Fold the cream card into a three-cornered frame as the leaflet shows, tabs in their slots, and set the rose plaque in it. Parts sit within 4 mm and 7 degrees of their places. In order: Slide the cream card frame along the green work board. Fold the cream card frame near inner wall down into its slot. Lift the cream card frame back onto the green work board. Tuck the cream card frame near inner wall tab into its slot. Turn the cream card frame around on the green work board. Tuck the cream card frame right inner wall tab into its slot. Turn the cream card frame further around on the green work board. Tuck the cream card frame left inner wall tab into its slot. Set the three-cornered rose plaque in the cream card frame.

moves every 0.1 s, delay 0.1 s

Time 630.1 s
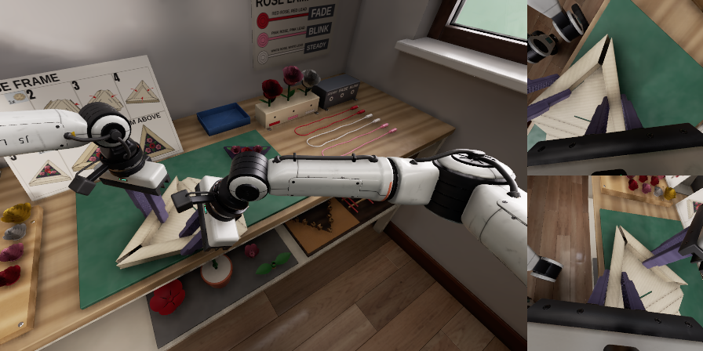C546 R456622314445583496473486595028e567562304 L434624332500600500403500525027e390531277 E494546

R499501505489502497500
R499502504490502498500
R499504503490501498500
R499506501493501498500
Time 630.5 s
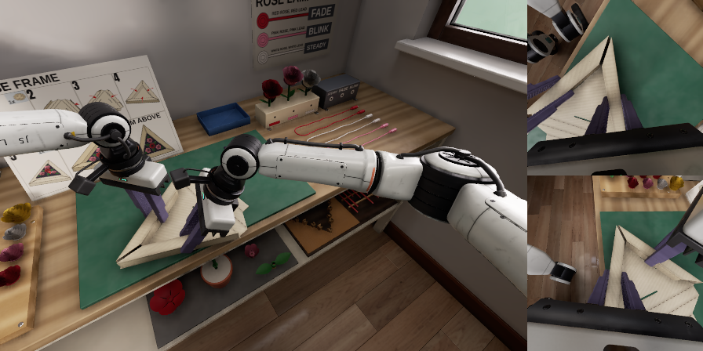C546 R456622314448584482472503596028e562563304 L434624332499600500403499525027e390531277 E494546

R500508500
R501508498502502500500
R501507496506501501500e509499500
R502505495505500501500
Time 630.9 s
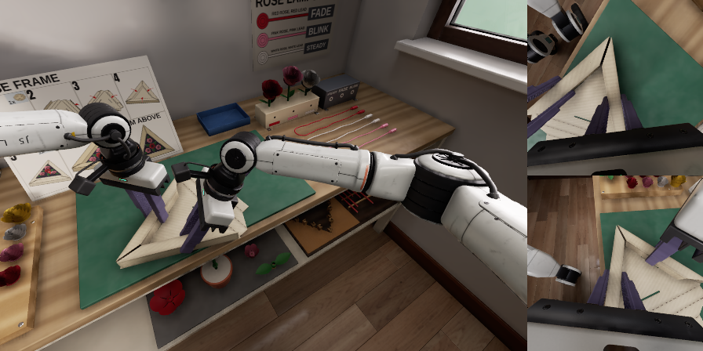C546 R456623314447583485474500597028e564563304 L434624332500600500403500526027e390531277 E494546

hold
R501505498500500499500
hold
hold
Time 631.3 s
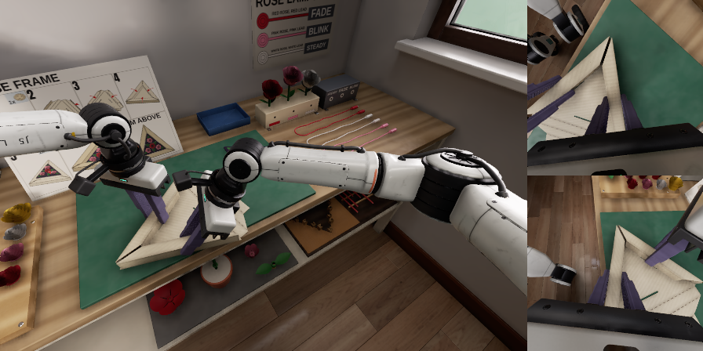C546 R456623313446583487474498597028e565563304 L435624332500600500403500526027e390531277 E494546

R500500500500500500500
hold
hold
hold
R500500500500500500516
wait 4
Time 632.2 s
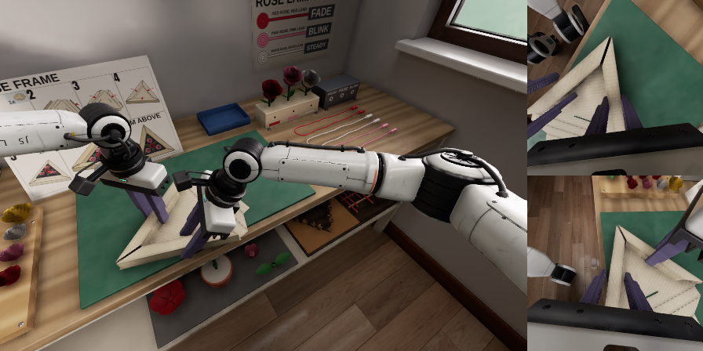C546 R456623313446583487474498597044e565563304 L435624332500600500403500526027e390531277 E494546

hold
R503496501500500499500
R512485502
R518476501501500500500
R517475498503500500500
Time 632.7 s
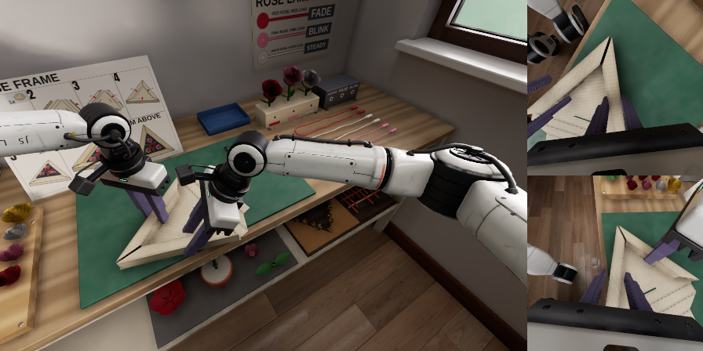C546 R461616314446584488474497597044e570560304 L435624332500600500403500526027e390531277 E494546

R511481489506500501497
R503491477512500503500
R498500467516499504500
R495503463517499505500
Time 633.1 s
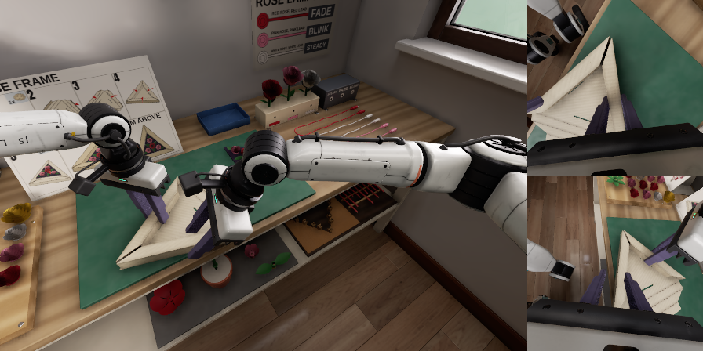C546 R463612304443582502474480594041e576558304 L435624332500600500403500526027e390531277 E494546

R496506464517499506497
R499511467517498509500
R502516472518497511497
R504519476518496512500
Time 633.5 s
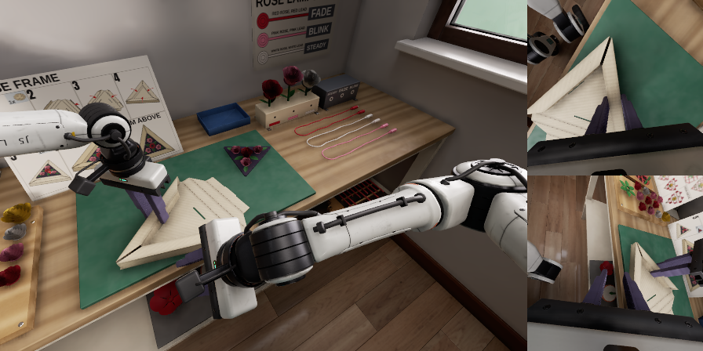C546 R463616289433571522476452585035e579569299 L435624332500600500403500526027e390531277 E494546

R504517480515497511497
R503509489508498506500
hold
hold
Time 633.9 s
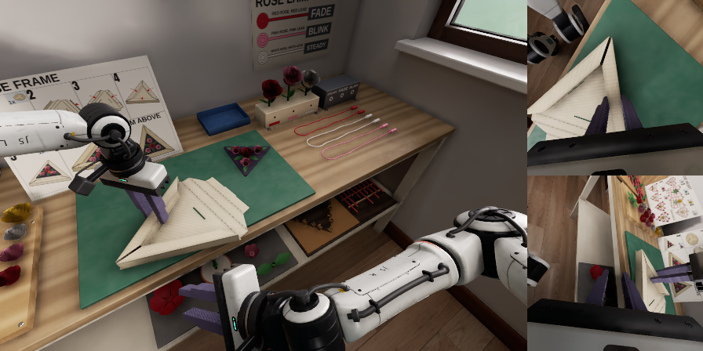C546 R464621284426561528479439576032e584579291 L435624332500600500403500526027e390531277 E494546

R500500501500500500500 L500501500500500500518
hold
hold
hold
hold
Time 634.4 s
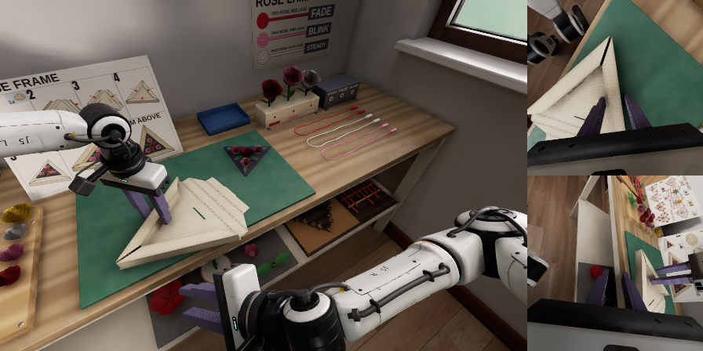C546 R464621284426561528479439576032e584579291 L435624332500600500403500526045e390531277 E494546

L500489500500491500500
L500475500500480500500
L502473499500474500500
L505479496500472500500
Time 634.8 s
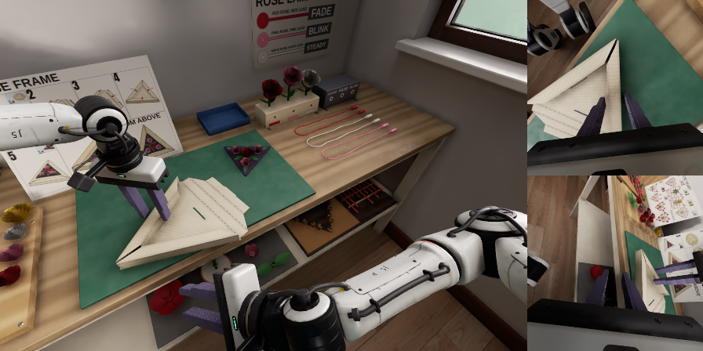C546 R464621284426561528479439576032e584579292 L435616332500600500400500500045e389528276 E494546

L507488493500471500500
L510496490499470500500
L512500489499469500500e503493501
L512501488500469500500
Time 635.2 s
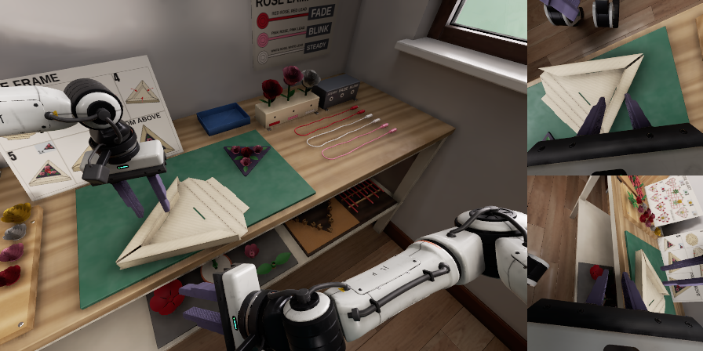C546 R464621284426561528479439576032e584579291 L438613328500600500408500461045e389525276 E494546

L512501488500469500500
L512501489500469500500
L512501489500469500500
L512501488500469500500
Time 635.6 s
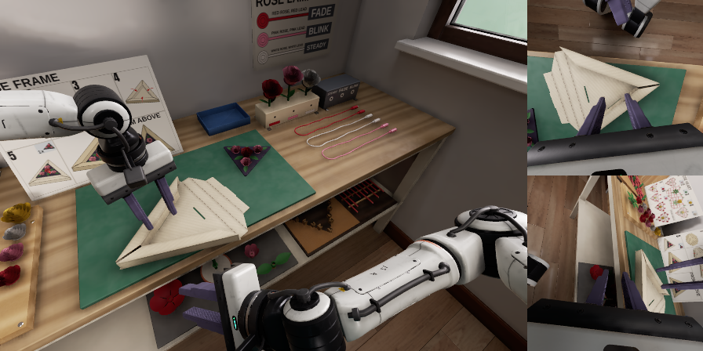C546 R464621284426561528479439576032e584579291 L444613322500600500441500419045e390523276 E494546

L512501488500469499500
L512501489500469499500e504494502
L512501489499469500500
R500501500 L512501488499469500500
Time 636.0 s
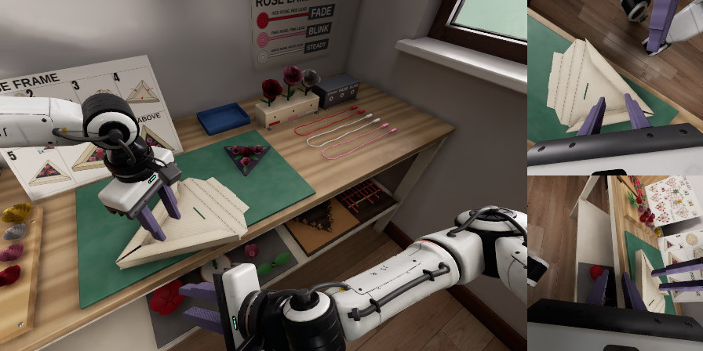C546 R464621284426561528479439576032e584579291 L450614317500600500485500401045e392521277 E494546

L511501488500469500500
L511501489500470500500
L508500493500480500500
hold
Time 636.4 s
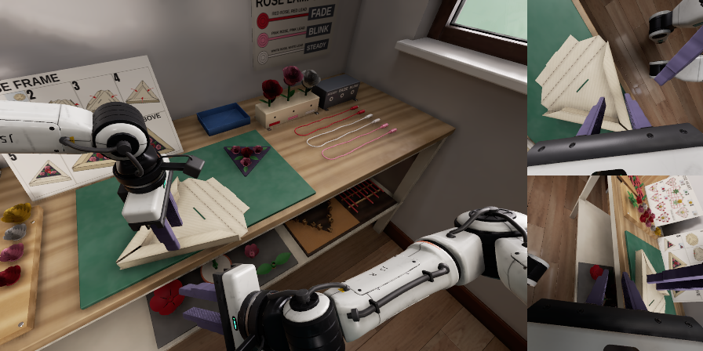C546 R464621284426561528479439576032e584579291 L454614313500600500523500403045e393520278 E494546

L501500500
hold
hold
L499506500
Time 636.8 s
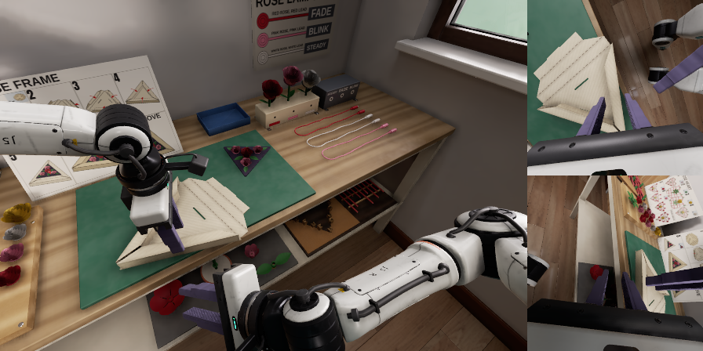C546 R464621284426561528479439576032e584579291 L454614313500600500526500403045e393520278 E494546

L499513500500499499500
L499515500
L500514500
L500513500e505503504
